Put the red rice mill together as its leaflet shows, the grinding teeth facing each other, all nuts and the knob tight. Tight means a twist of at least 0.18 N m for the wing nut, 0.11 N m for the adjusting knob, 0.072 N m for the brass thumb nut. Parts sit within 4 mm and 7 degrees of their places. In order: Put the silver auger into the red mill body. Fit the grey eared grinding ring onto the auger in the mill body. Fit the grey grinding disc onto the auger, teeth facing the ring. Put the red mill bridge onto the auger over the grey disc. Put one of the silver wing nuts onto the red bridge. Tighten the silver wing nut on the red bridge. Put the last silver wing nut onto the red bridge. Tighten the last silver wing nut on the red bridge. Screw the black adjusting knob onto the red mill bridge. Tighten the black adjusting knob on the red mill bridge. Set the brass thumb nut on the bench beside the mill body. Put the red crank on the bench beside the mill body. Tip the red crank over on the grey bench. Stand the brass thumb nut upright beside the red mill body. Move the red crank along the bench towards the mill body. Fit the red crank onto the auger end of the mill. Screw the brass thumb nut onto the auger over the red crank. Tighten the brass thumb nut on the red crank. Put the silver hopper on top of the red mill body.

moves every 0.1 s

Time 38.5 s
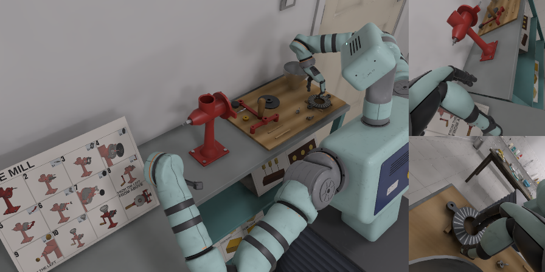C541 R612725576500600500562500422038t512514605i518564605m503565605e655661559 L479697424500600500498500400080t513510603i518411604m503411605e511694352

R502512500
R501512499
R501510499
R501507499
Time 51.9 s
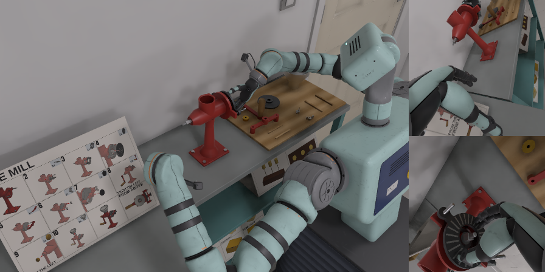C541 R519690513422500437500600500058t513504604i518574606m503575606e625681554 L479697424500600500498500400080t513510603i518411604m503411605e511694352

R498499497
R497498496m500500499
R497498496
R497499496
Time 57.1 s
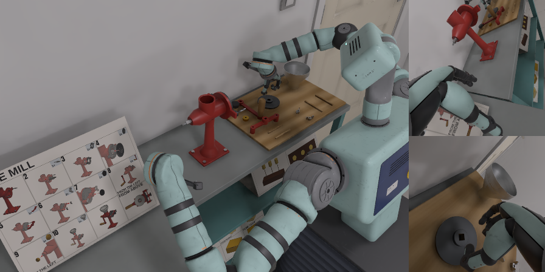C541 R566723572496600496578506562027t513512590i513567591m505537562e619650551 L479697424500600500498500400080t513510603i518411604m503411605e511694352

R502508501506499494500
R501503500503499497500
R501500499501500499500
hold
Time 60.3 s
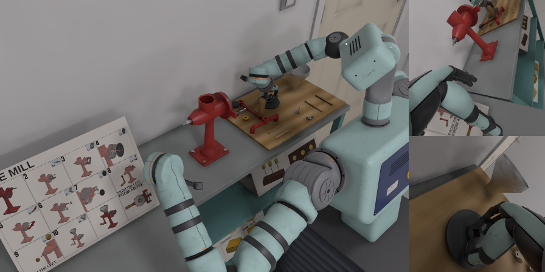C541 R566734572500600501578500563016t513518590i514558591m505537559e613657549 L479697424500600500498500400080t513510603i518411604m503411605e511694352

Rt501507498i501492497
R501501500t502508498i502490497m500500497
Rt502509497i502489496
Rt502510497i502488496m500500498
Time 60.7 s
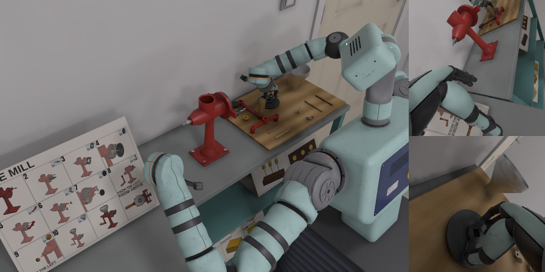C541 R566734572500600501578500563016t513519590i514558591m505537556e613657549 L479697424500600500498500400080t513510603i518411604m503411605e511694352

Rm500500498
hold
Rm500501498
hold
R502500500
R502497500
R501493500
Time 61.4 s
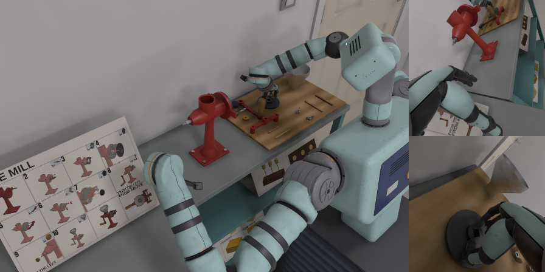C541 R566734572500600501578500563016t514519591i514558591m505538553e613657549 L479697424500600500498500400080t513510603i518411604m503411605e511694352

R501488500
R502484499499500501500
R502483499497500503500
R502482499495501506500
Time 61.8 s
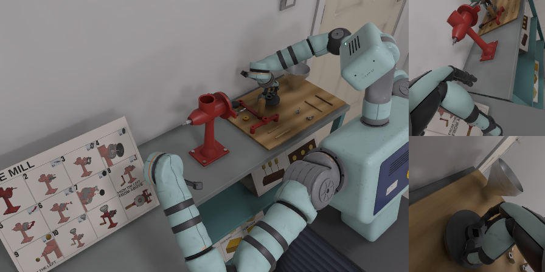C541 R566729572498600498578503563016t514519591i514558592m505538553e615653550 L479697424500600500498500400080t513510603i518411604m503411605e511694352

R501480497492501510500
R499479494489501513500
R497477490488501514500
R495475487488501514500
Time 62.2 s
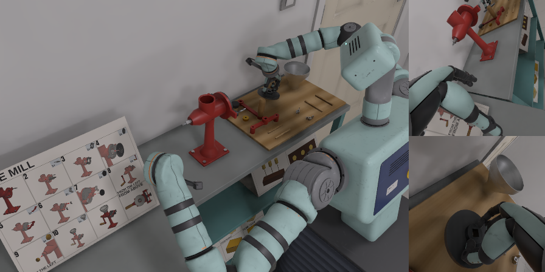C541 R564720569480597484576525559016t514519591i514558592m505538553e625650553 L479697424500600500498500400080t513510603i518411604m503411605e511694352

R493473484487501514500
R491472481487500514500
R489473478487500514500t499510496i502488494
R487474475487501515500
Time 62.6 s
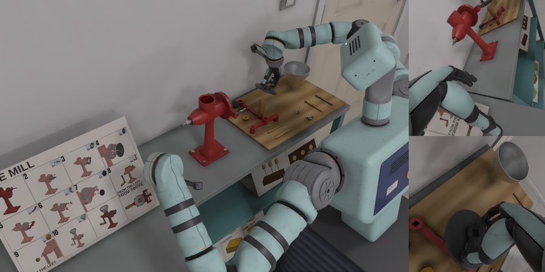C541 R559709560461586467569551552016t514519591i514558592m505538553e633649555 L479697424500600500498500400080t513510603i518411604m503411605e511694352

R485475474487501515500
R484477472487501514500
R482479470487501514500
R480481470487501515500
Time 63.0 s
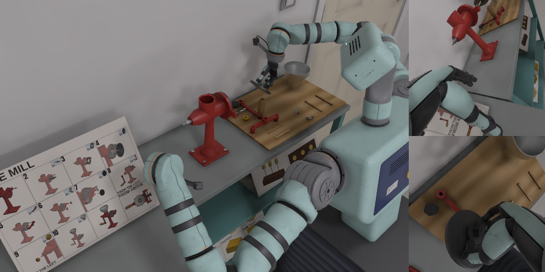C541 R550699547443568453556573539016t513519591i514558592m505538553e636652556 L479697424500600500498500400080t513510603i518411604m503411605e511694352

R480484469487500515500
R479486469487500515500
R478489469487501515500
R478492470487501515500
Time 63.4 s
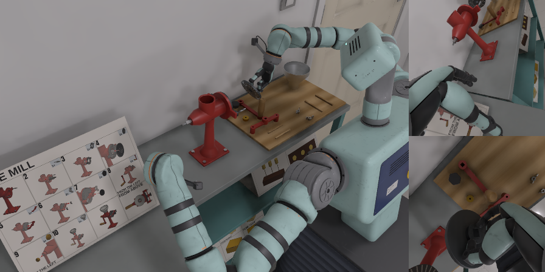C541 R540693533431544443538590523016t513519591i514558592m505538553e635659557 L479697424500600500498500400080t513510603i518411604m503411605e511694352

R478494471487501515500
R477496472487501515500
R478498474487501515500
R479500476487501514500
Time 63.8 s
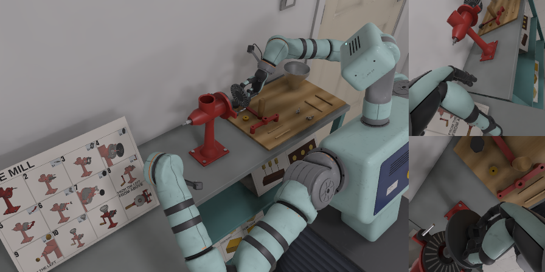C541 R529691521423517438518598505016t513519591i514558592m505538553e631671557 L479697424500600500498500400080t513510603i518411604m503411605e511694352

R484500482490501511500
R490500489493500508500
R496499494496500505500
hold
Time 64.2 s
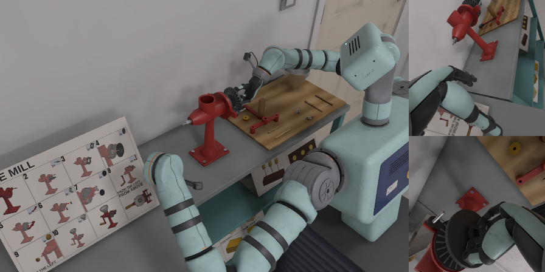C541 R523691516422501438506600494016t513519591i514558592m505538553e628679555 L479697424500600500498500400080t513510603i518411604m503411605e511694352

hold
hold
R501498499501499500500
R499498498503498501500
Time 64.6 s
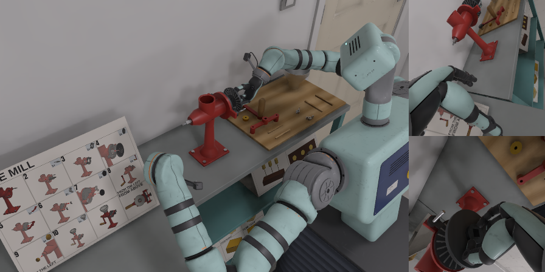C541 R523691516422501437506600495016t513519591i514558592m505538553e628679555 L479697424500600500498500400080t513510603i518411604m503411605e511694352

R498498496503497501500
R498498496
R497498496
R498498497
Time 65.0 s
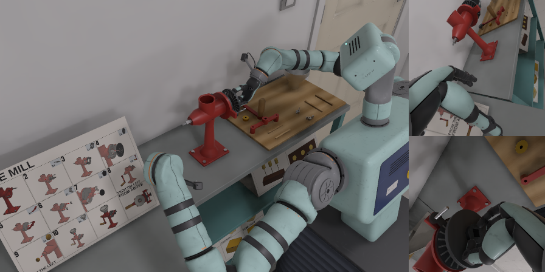C541 R521691514424502435505600497016t513519591i514558592m505538553e626678555 L479697424500600500498500400080t513510603i518411604m503411605e511694352

R498498497
R498497496
R498497496
R498498496
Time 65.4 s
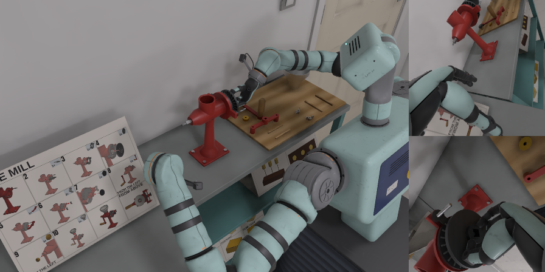C541 R519691512424502435505600497016t513519591i514558592m505538553e624678554 L479697424500600500498500400080t513510603i518411604m503411605e511694352

R497498497
R497498497
R498498497
R498498496
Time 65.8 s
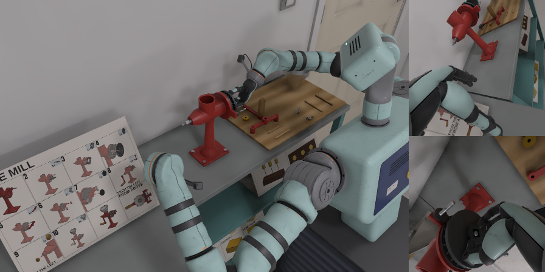C541 R518691511424502435505600497016t513519591i514558592m505538553e622678553 L479697424500600500498500400080t513510603i518411604m503411605e511694352

R497498496
R497498496
R498498497
hold
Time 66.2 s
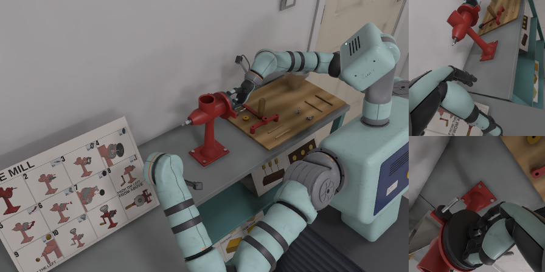C541 R516691510424502435505600497016t513519591i514558592m505538553e620678553 L479697424500600500498500400080t513510603i518411604m503411605e511694352

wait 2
Rt501507498i502490496
Rt500502499i501496499
Rt500499500i500501500
Rt500498500
Rt499497500i499502500
Rt499497500i499502500
Rt499495500i499506500m500500501
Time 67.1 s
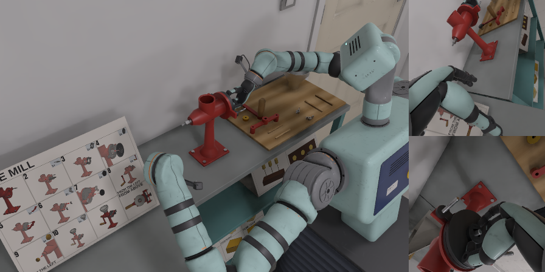C541 R516691510424502435505600497020t512517591i514561592m505538553e620678553 L479697424500600500498500400080t513510603i518411604m503411605e511694352

Rt500495500i499508500m500499505
Ri499508499m500498506
Rm500499506
Rt501500500i500501500m500500505
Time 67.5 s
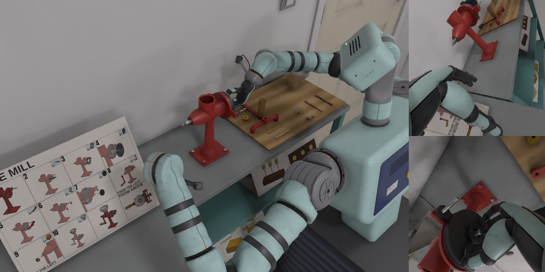C541 R516691510424502435505600497028t512512591i513569591m505536559e620678553 L479697424500600500498500400080t513510603i518411604m503411605e511694352

Rt501500500i500498500
R503499501
R511499508i500498500m500500501
R520498515m500500501
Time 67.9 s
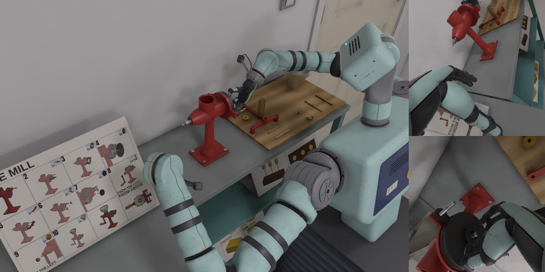C541 R518691511424502436505600497027t513512591i513567591m505536562e622678553 L479697424500600500498500400080t513510603i518411604m503411605e511694352

R524497518
R523497518
R514498510
R505499502
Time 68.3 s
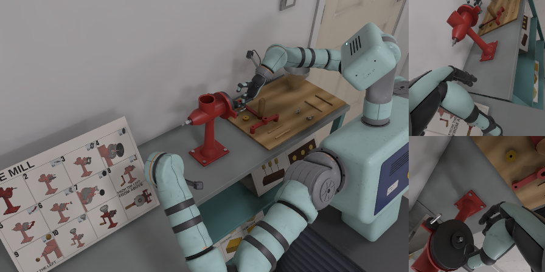C541 R526691518424502436505600497027t513512591i513567591m505536562e631678556 L479697424500600500498500400080t513510603i518411604m503411605e511694352

hold
hold
hold
Rt500499503i500502505m500500504
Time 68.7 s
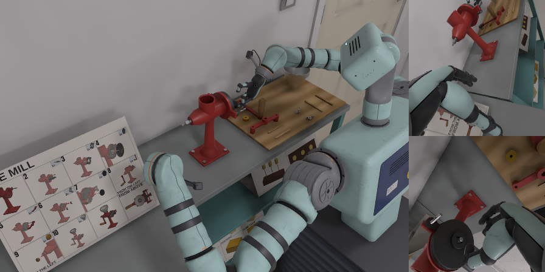C541 R526691518424502435505600497027t513512591i513567591m505536562e631678556 L479697424500600500498500400080t513510603i518411604m503411605e511694352

Rt501493510i502510511m499502518
Rt502485513i503517513m499519536
Rt499480510i504518508m500546538
Rt500484504i505509503m501546526
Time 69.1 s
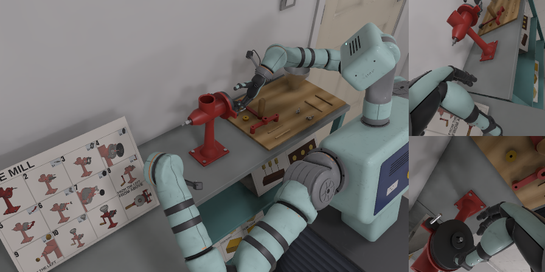C541 R526691518424502435505600497066t514495604i516587605m504562602e631678556 L479697424500600500498500400080t513510603i518411604m503411605e511694352

Rt499492500i505503500m501537509
Rt499497499i503502500m501518500
hold
hold
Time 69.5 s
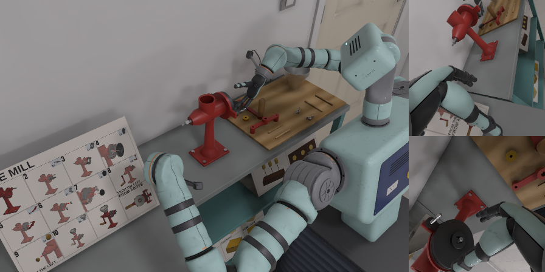C541 R526691518424502435505600497081t513490603i520588605m505589605e631678556 L479697424500600500498500400080t513510603i518411604m503411605e511694352

R508497505501503496500t500506501i500498501m500497500
R514496510502506492500t500512501i500493501m500491500
R516496512502508489500t500516501i500488500m500488500
R515495510502509487500t500513500i500489500m500488500
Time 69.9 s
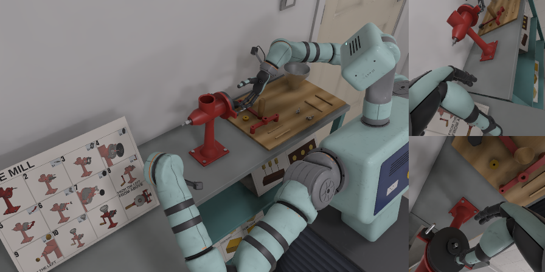C541 R531690523419514443518598498064t513503605i520578606m505579605e634673557 L479697424500600500498500400080t513510603i518411604m503411605e511694352

R510495507502510485500t500512500i500490499m500488500
R506495504501510485500t500507500i500489500m500488500
R504496502501510485500t500505500i500499500m500499500
R503498501502510485500t500510499i500498500m500499499
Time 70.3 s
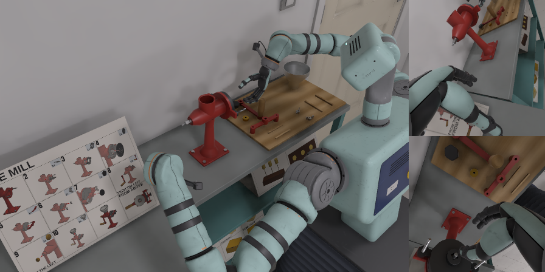C541 R533689525416534457539592495046t513512604i520570605m505570605e632664557 L479697424500600500498500400080t513510603i518411604m503411605e511694352

R503499499502510485500t500502500i500498500m500498500
R504500499501509485500t500501500i500495500m500495500
R505502499501509485500i500495500
R505503499501510486500t500504500i500498500m500499500
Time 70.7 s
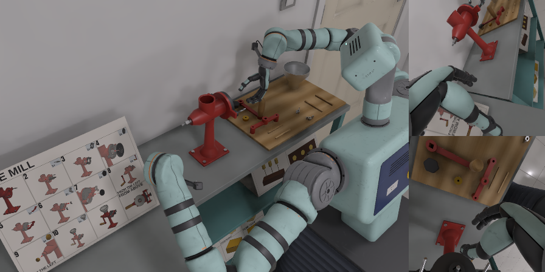C541 R535691525421553469558581490039t513514604i520566605m505566605e627657555 L479697424500600500498500400080t513510603i518411604m503411605e511694352

R507505500501510486500t501512498i500496499m500496499
R509506501501510485500t500502500i500499500m500498500
R511507502500510485500t500496500m500499500
R512509502500510485500
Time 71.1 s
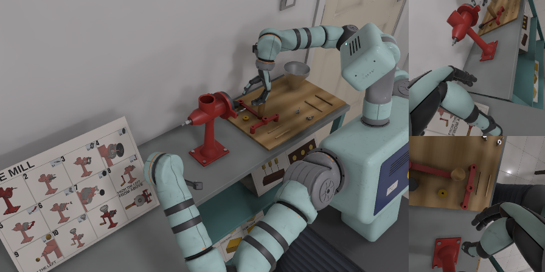C541 R539695526431570481572566480035t513517604i520565605m505564605e622653553 L479697424500600500498500400080t513510603i518411604m503411605e511694352

R513510503501510485500
R513510504501509485500
R515511504500509485500
R516512505500510485500
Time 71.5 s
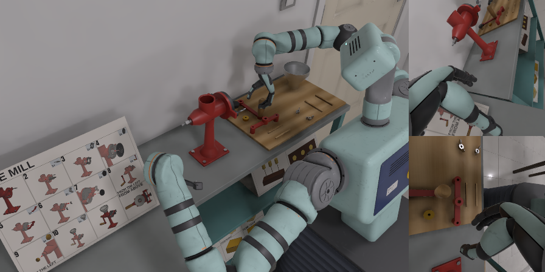C541 R545701528447584491582548468038t513514604i520565605m505565605e619651551 L479697424500600500498500400080t513510603i518411604m503411605e511694352

R515512506500510485500
R515512506500509485500
R514513505500509485500
R514513505500509484500
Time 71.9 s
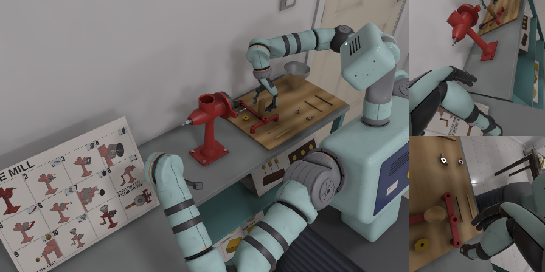C541 R551708531467594497585528456038t513514604i520565605m505565605e616651550 L479697424500600500498500400080t513510603i518411604m503411605e511694352

R512512504500509484500
R510511504500509485500
R508511503500509485500
R507510502500509485500
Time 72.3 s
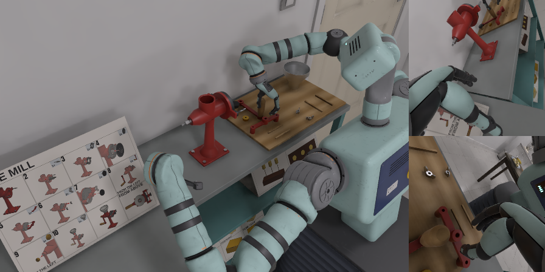C541 R556714533490600499582508444038t513514604i520565605m505565605e611653547 L479697424500600500498500400080t513510603i518411604m503411605e511694352

R504507502500507489500
R502504501501504493500
R502501500501502496500
hold
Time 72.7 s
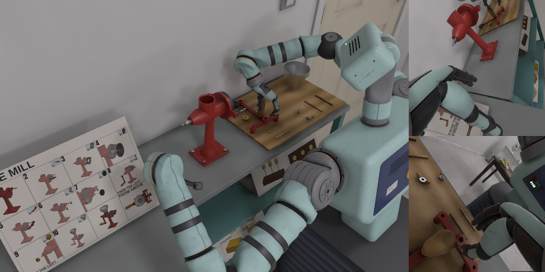C541 R556716534500600500579500439038t513514604i520565605m505565605e606655545 L479697424500600500498500400080t513510603i518411604m503411605e511694352

hold
R502505499
R502511499
R502513500
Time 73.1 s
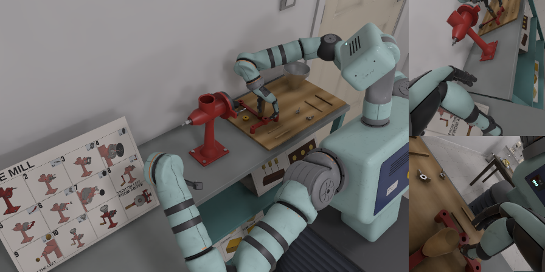C541 R557719533500600500580500439038t513514604i520565605m505565605e606657545 L479697424500600500498500400080t513510603i518411604m503411605e511694352

R501513500
R501513500
R502512500
R502509499
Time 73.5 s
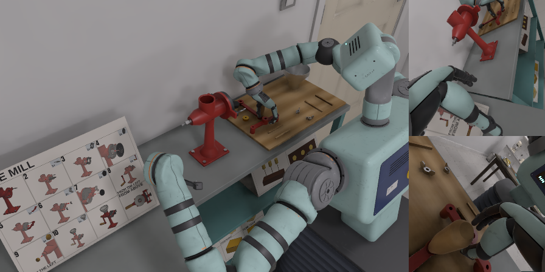C541 R557725534500600500580500439038t513514604i520565605m505565605e605661545 L479697424500600500498500400080t513510603i518411604m503411605e511694352

R502505499
R502502500
hold
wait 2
Rt500505500i500495500m500495500
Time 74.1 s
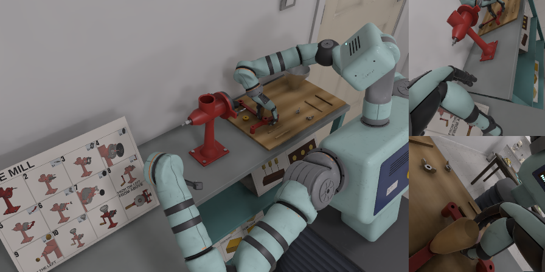C541 R557727534500600500580500439038t513514604i520565605m505565605e605662545 L479697424500600500498500400080t513510603i518411604m503411605e511694352

hold
Ri500495500
Rt500504500i500495500m500495500
Ri500495500m500496500
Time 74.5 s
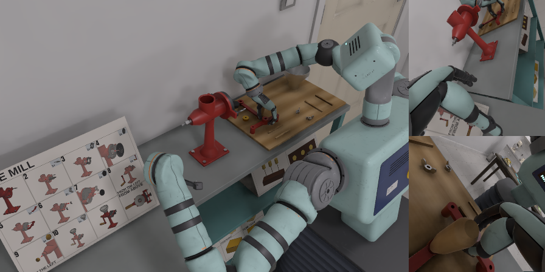C541 R557726534500600500580500439028t513519604i520559605m505559605e605662545 L479697424500600500498500400080t513510603i518411604m503411605e511694352

Rt500503500i500495500m500495500
Rt500503500i500495500m500495500
R501499499t500504500i500495500m500495500
Ri500499500m500495500
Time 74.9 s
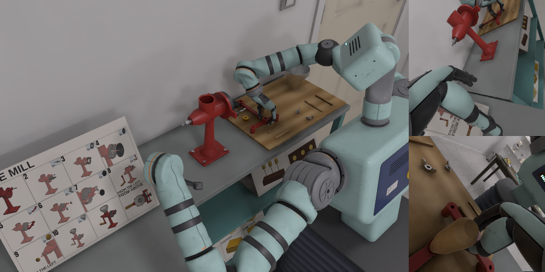C541 R557727534500600500580500439020t513522604i520554606m505554605e605662545 L479697424500600500498500400080t513510603i518411604m503411605e511694352

Ri500498499m500499499
Rt500511497i499494498m500496498
Rt501518494i499490497m499493496
Rt501519494i499490497m499492497
Rt501519494i499489497m499491497
Rt500513497i499491498m500494498
hold
Rt501515495i498491497
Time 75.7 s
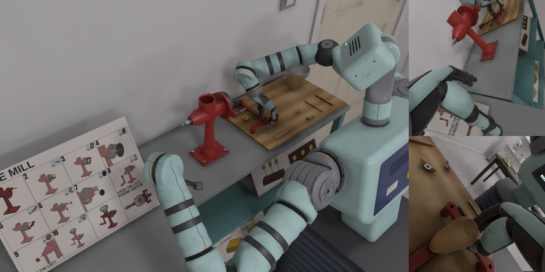C541 R557726533500600500579500439016t513523604i520553606m505552605e605662545 L479697424500600500498500400080t513510603i518411604m503411605e511694352

R502495500t501519493i498490496m500493497
R502490500t501520493i498489496m500492497
R501483500t501513496i499492498m500495498
R502478499500499501500m500494498
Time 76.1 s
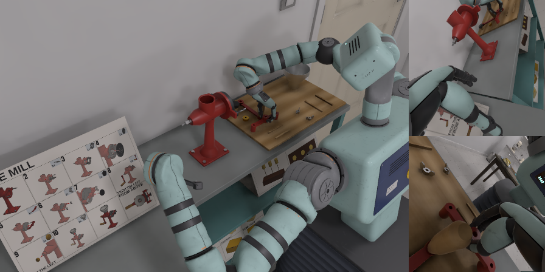C541 R557724534500600500580500439016t513524604i520553605m505552605e606659545 L479697424500600500498500400080t513510603i518411604m503411605e511694352

R502470499500497505500t501514496i498492497
R503463499501493510500t502516495i498491497m500493497e515482507
R503461498501491513500t502518494i498490496m500491496e520481508
R503466497501490514500t502519494i498489496e518481506
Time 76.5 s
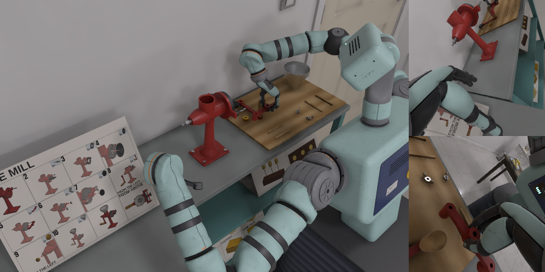C541 R557709533487599501584512447016t513524604i520553605m505552605e612651548 L479697424500600500498500400080t513510603i518411604m503411605e511694352

R502472496502490514500
R502477496502490514500
R501481497501490514500
R501485497501490514500
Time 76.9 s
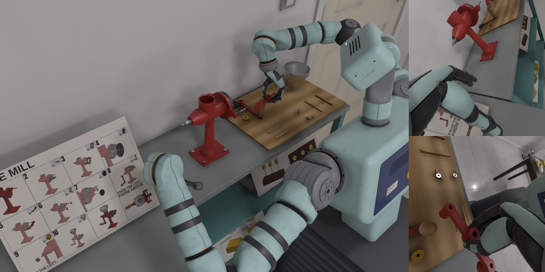C541 R556698532465594500586532461016t513524604i520552605m505552605e621646550 L479697424500600500498500400080t513510603i518411604m503411605e511694352

R500488497502490514500
R499490498502490515500
R499492498501490515500
R498493498501490514500
